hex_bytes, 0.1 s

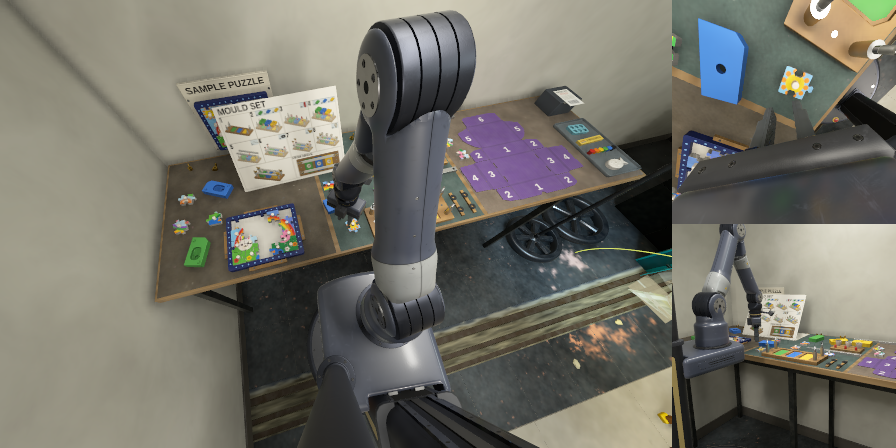R 32 668 372, 0 100 -1, 87 0 -50, 26. Base. Camera 732, 0 88 47, 100 0 0

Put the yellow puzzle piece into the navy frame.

82B8578187F88017C7C29800800800
